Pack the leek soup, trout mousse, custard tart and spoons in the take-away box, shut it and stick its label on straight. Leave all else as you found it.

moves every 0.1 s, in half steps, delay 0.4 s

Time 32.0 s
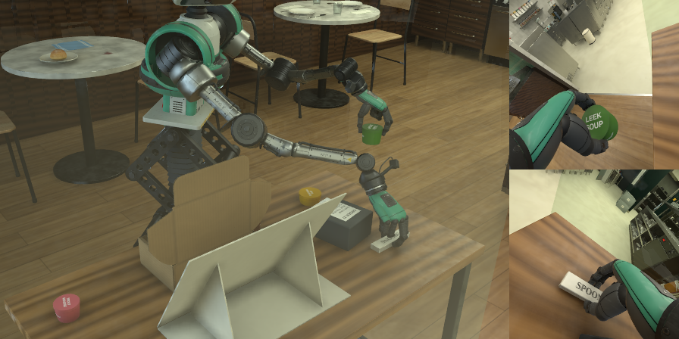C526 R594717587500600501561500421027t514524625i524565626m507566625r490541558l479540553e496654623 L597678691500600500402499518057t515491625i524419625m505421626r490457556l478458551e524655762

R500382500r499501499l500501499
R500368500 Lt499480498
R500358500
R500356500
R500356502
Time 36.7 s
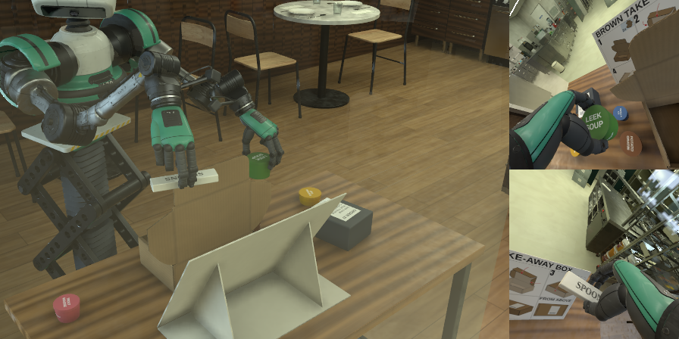C526 R466627502501600500531500405027t516523625i525564626m506566625r490543556l478542551e395623560 L504665599500600501413500550057t515491625i524419625m505421626r490457556l478458551e462649689

R490498520498498500500
R483498545496496499500
R469498582495492497500
R457496604493490496500
R457496604493488496500
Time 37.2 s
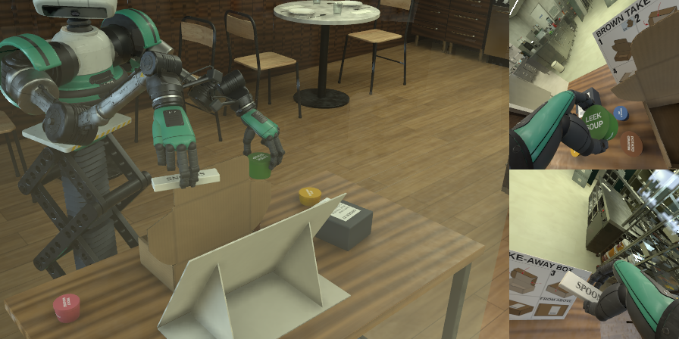C526 R466627503500600500531500405027t516523625i525564626m506566626r490543556l478542551e394625559 L504665599500600500413500550057t515491625i524419625m505421626r490457556l478458551e462649689

R462496588495490497500
R470494578496492497500e453506472
R469502585495490497500e418472441
R461516602492488498500e403460434
R465552603493486496500e413478456 Lt499480497m501510497
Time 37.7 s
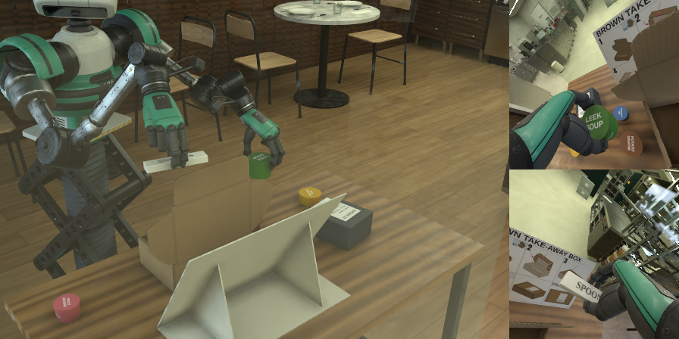C526 R458627525505600493539492408027t516523625i525564626m506566626r490543556l478542551e387641560 L504665600500600500413500550057t515491625i524419625m505421626r490457556l478458551e462649689

R481588584495486497500e430514482
R498616559495484497500e441540500
R508628542493486496500e447548508
R511630535493486496500 Lt502479498m500509498
R509628535493486495500
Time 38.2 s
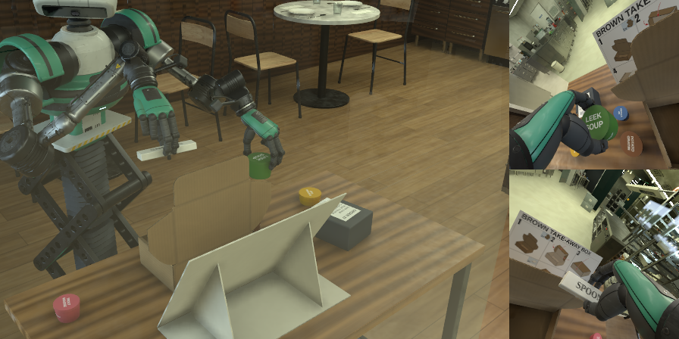C526 R451636547509599486547483413027t516523625i525564626m506566626r490543556l478542551e367637549 L504665600500600500413500550057t514492624i524419625m506421625r490457556l478458551e462649689

R509628535491486494500
R509628535491486494500
R508608530493488496500
R506578522495492497500
R504544511496496497500
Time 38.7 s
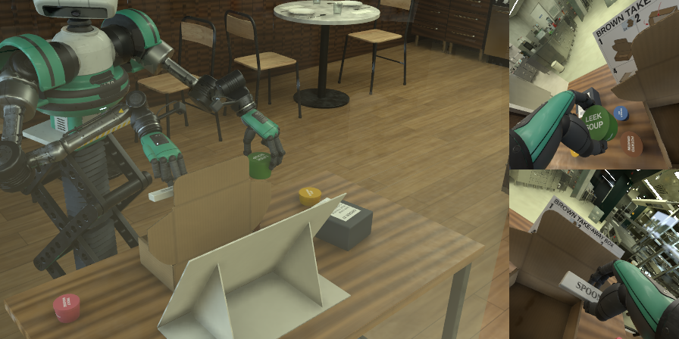C526 R453668557515597480557475421027t516523625i525564626m506566626r490543556l478542551e355649553 L504665600500600500413500550057t514492624i524419625m506421625r490457556l478458551e462649689

R501520506 Lt503479498
hold
hold
hold
R506510489
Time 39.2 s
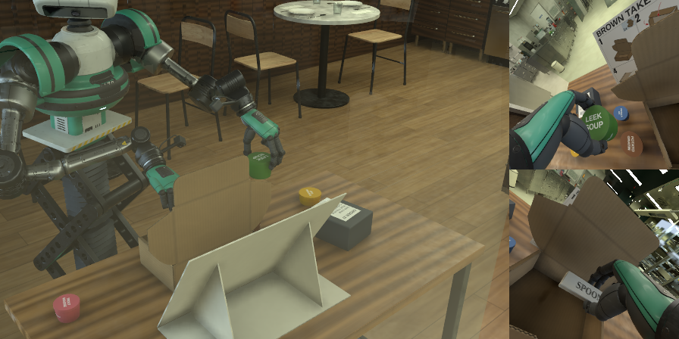C526 R455686562519596477561471426027t516523625i525564626m506566626r490543556l478542551e352655556 L504665600500600500413500550057t514492624i524419625m506421625r490457556l478458551e462649689

R515522478
R520544469500498500500
R523560468
R518574473
R512576482
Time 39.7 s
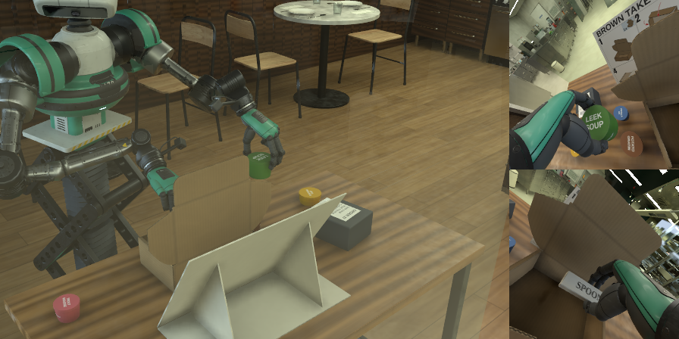C526 R456688560519596477561471426027t516523625i525564626m506566626r490543556l478542551e352655557 L504665600500600500413500550057t515492624i524419625m506421625r490457556l478458551e462649689

R508568489
R505556493
R503542496
R500532498
R498520500
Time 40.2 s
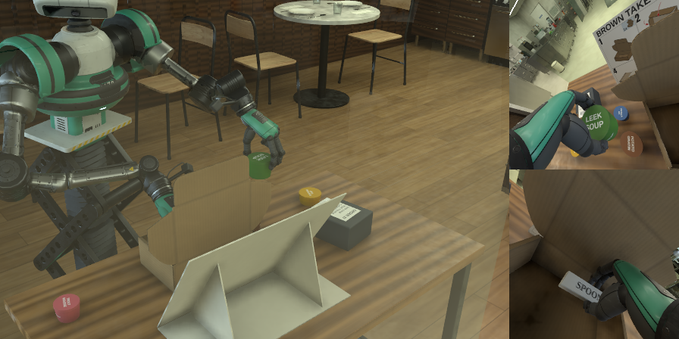C526 R461706554519596478561471427027t516523625i525564626m506566626r490543556l478542551e353659560 L504665600500600500413500550057t515492624i524419625m506421625r490457556l478458551e462649689

R498514502t502514497i498491497m500496498
Rt501505499i499497499m500499499
Rt500499500i500501500m500501500
Rt500499500i500501500m500501500
Rt500498500i500502500m500502500
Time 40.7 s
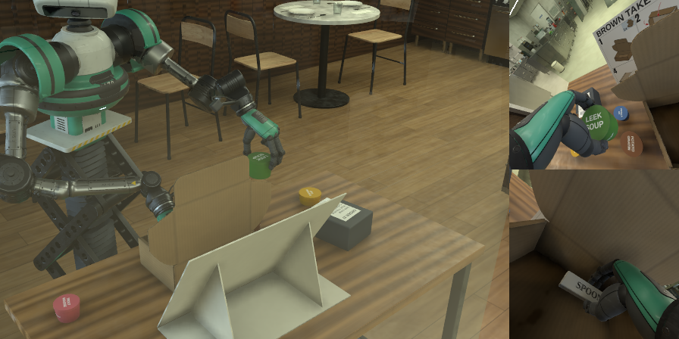C526 R461713553519596478561471427027t516523625i525564626m506565625r490543556l478542551e353661562 L504665600500600500413500550057t515492624i524419625m506421625r490457556l478458551e462649689

Rt500498500i500502500m500503500
Rt500498500i500502500
Rm500502500
Rt500501500
Rm500501500
hold
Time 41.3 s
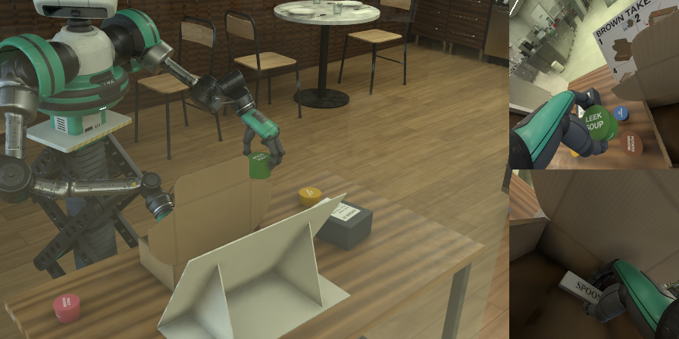C526 R461714553519596478561471427033t515520625i525568626m506569625r490543556l478542551e353662562 L504665600500600500413500550057t515492624i524419625m506421625r490457556l478458551e462649689

hold
R500488502e502490492 L502500500
R497474505
R494454509t500501500i500503500m500501500r500498502l500499502 L502500502
R489440512t500502500r500499504l500499503 L498500502
R484420517i499502500r500497505l501497504 L489500496500504500500
R477408524t499500500r500499506l501499505 L476504487500512500500
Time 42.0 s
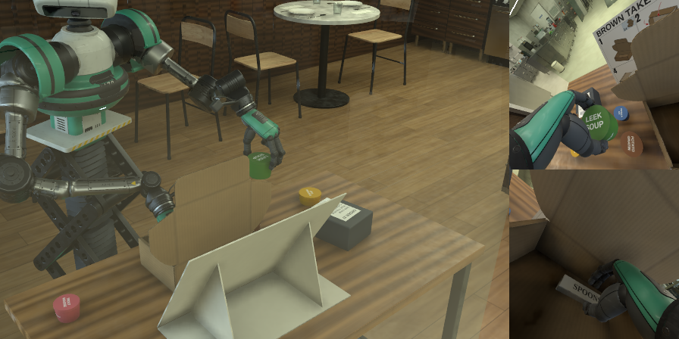C526 R461711554519596477561470427034t515521625i525569626m506570625r490543556l478542551e353660561 L504665600500600500413500550057t515492624i524419625m506421625r490457556l478458551e462649689

R464406517502504500500t499500500r500500504 L456510477500520500500
R452414505504510501500t500498500i500502500m500502500r500500504l500500503e478468475 L439514467500526500500
R437442477507520504500t500496500i500504500m500504500 L432518462500530500500
R426470451511532504500t500499500i500501500m500502500r500500502l500500502 L431518460500532502500
R418492433513538505500t500494500i500506500m500506500 L433518460500532502500
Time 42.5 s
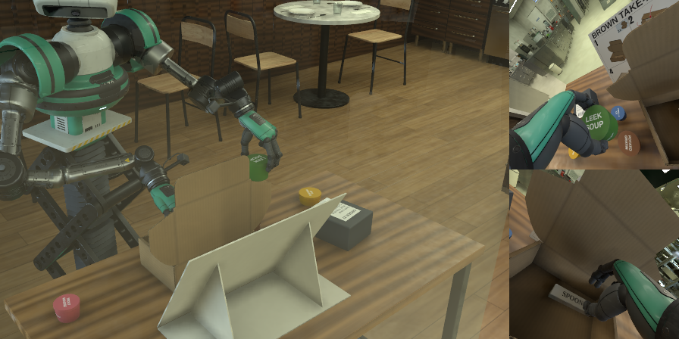C526 R456692558519596478561471426034t515522625i524571626m506571625r490540563l479539557e350656557 L500667597500600501417500556057t515492624i524419625m506421625r490457556l478458551e461650689

R415498426513540505500t500499500i500501500m500501500r500500501 L433516460498532500500
R415500424511540504500t500494500i500506500m500506500 L433516458498532500500
R415498424511540504500t500499500i500501500m500501500e448450484 L433516458500532500500
R415498424514540503500t500494500i500506500m500506500 L435516456500532502500
R416498422514540503500t500499500i500501500m500501500 L436516454500530502500
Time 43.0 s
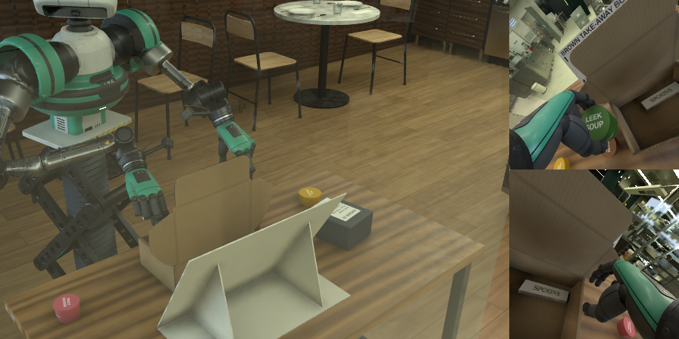C526 R437684546512598483540479411044t515517625i524577626m506577625r490540566l478539559e339648552 L483672587500600501435500576057t515492624i524419625m506421625r490457556l478458551e458653685

R415498424511540504500t500494500i500506500m500506500 L436516454498530500500
R415496424511538504500t500498500i500501500m500501500 L436514454498532500500
R415496424513538505500t500493500i500507500m500506500 L435516456500532500500
R419496427511538504500t500498500i500502500m500502500 L436514454500532500500e494482470
R436498442509530504500t500493500i500507500m500507500 L436514454498530500500e506470473
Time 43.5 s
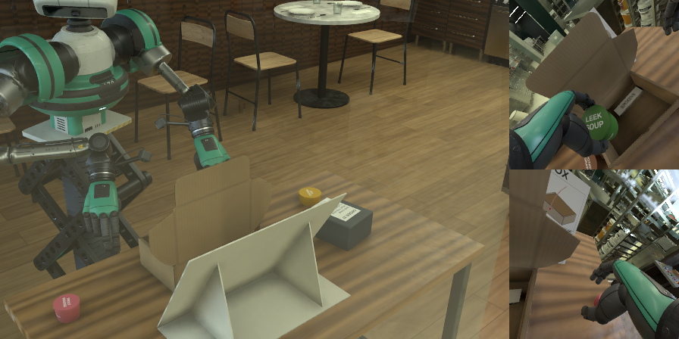C526 R415684527504599491507491401053t515513625i524581626m506581626r490540566l478539560e326633549 L466676576500600501459500591057t515492624i524419625m506421625r490457556l478458551e453654679

R457498461506520501500t500490500i500509500m500510500 L441514458498530502500e509464473
R479498482504510501500 L451512468500524502500e505470476
R491498494i500505499 L469506480500516502500e501478484
L484500489e504486493
L495498497498502500500e506488499
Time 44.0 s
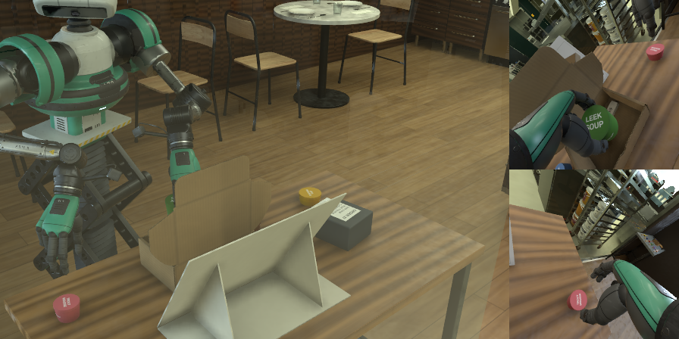C526 R397684511501600500479500402071t515504625i524590626m507590626r490540566l478539560e319618548 L450681565500600500485500599057t515492624i524419625m506421625r490457556l478458551e452649672

Le506494501
hold
hold
L500498500
L500500498
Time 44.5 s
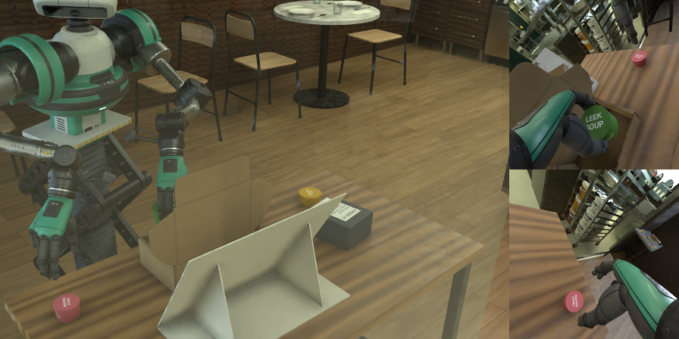C526 R396684510500600500478500403082t515498625i524595625m507595626r490540566l478539560e319616548 L445682562500600500493500600057t515492624i524419625m506421625r490457556l478458551e453645669

L504510493e503490495
L505524485e504482489
L510544480e501480484
L510562480e495482483
L507574487e495488487
L503574495e494494491
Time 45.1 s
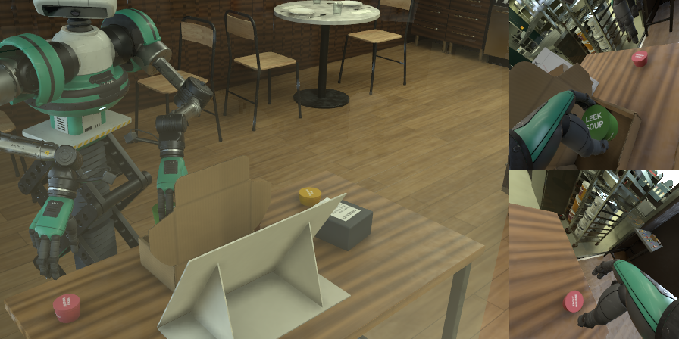C526 R396684511500600500478500403082t515498625i524595625m507595626r490540566l478539560e319616548 L446684560500600500493500600057t515492624i524419625m506421625r490457556l478458551e453644668

L500566500e493504495
L502550502
L500538502
L500528500
L498520500
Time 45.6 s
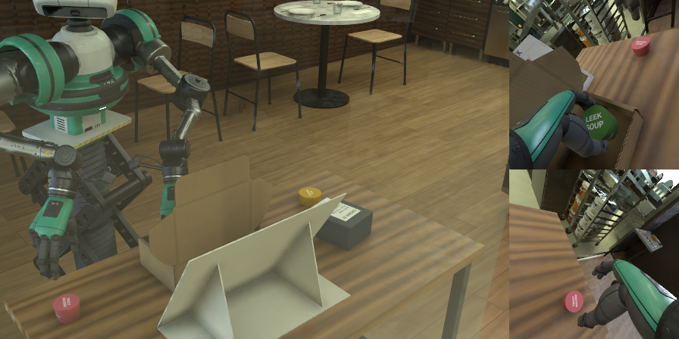C526 R396684510500600500478500403082t515498625i524595625m507595626r490540566l478539560e319616548 L447702557500600500493500600057t515492624i524419625m506421625r490457556l478458551e452641665

L500512500t502484499i500508499m499507498
L500506502t501495500i500503500m500502500
Lt500501500i500499500m500499500
Lt499501500i500499500m501498500
Lt499501500i500498500m500498500
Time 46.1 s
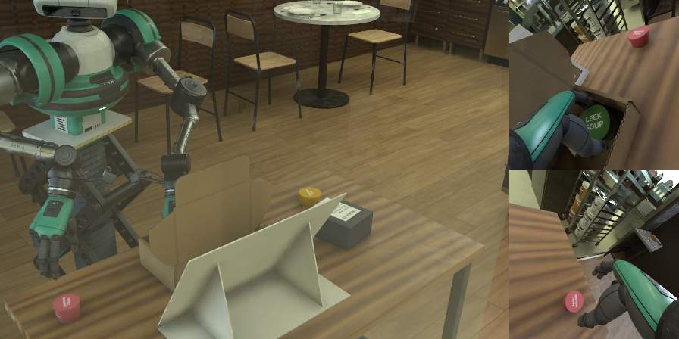C526 R396684510500600500478500403082t515498625i524595625m507595626r490540566l478539560e319616548 L447709557500600500493500600057t515492624i524419625m506421625r490457556l478458551e449644664

Lt500502500i500498500m500498500
Lt500503500i499496500m500497500
hold
Lt500500499m500495500r500501502l500501501
Lt500498500i500499500r500502506l501502505
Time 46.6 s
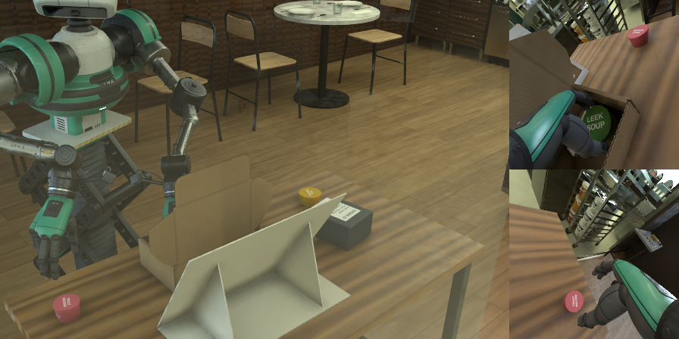C526 R396684510500600500478500403082t515498625i524595625m507595626r490540566l478539560e319616548 L447709557500600500493500600062t515495624i524417625m506418625r490457556l478458551e449644664

L500500500t500497500r500501504l501501503
Lr500503504l501501505
Lr500502504l501501504
R500502500
R498512500 Ll500500502
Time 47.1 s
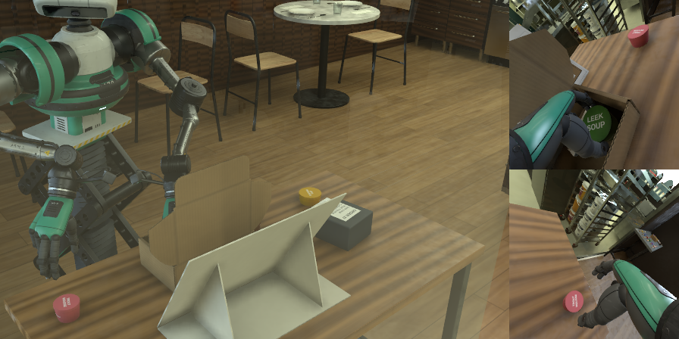C526 R396684510500600500478500403082t515498625i524595625m507595626r490540566l478539560e319616548 L447709557500600500493500600067t515495624i524413625m506413625r490459560l478460555e449644664

R496528499 Lt500498500r500499501l500500501
R492552500 Lr500499501
R492572500t500501500i500499500m500499500 Lt500498501
R492576500t500502500i500497500
R494568499t501507501i500495501m500496500r500500498l501500498
